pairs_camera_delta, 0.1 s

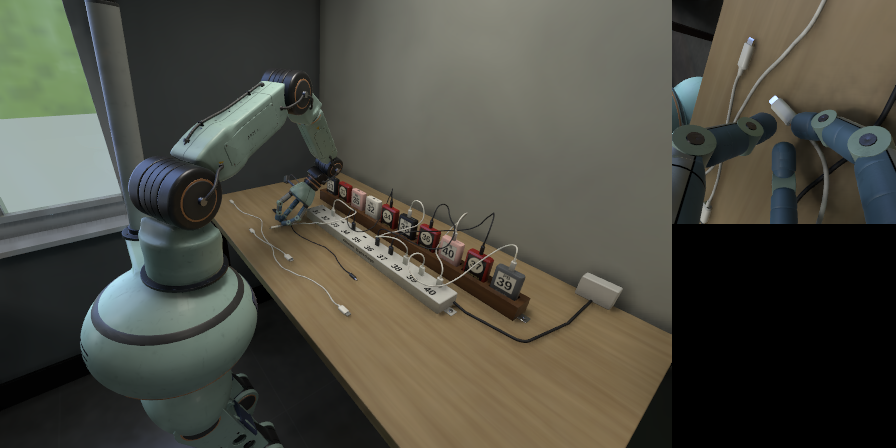R -188 -17 1116, -65 76 3, 60 49 63, 14, tips 0 -15 147, 13 7 147, -13 8 147. Base. Camera 556, 3 -88 -48

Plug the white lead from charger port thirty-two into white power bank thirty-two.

position x=-3 y=+9 z=+4 rotation rx=+0.2 ry=+0.8 rz=+0.3 grip=+1 thumb thumb_x=+0 thumb_y=+0 thumb_z=+0 index index_x=+0 index_y=+0 index_z=+0 middle middle_x=+0 middle_y=+0 middle_z=+0
